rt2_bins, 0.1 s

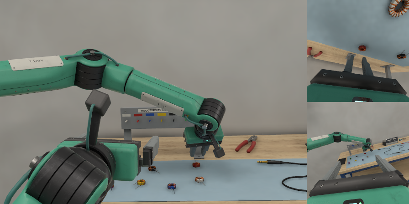R 556 -27 280, 13 99 -7, 99 -13 -3, 110. L 706 575 46, -16 63 -76, -97 -25 0, 26. Camera 665 -657 485, -8 97 -21, 100 7 -4

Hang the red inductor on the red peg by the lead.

0 128 128 128 128 128 128 0 126 132 123 128 128 128 201
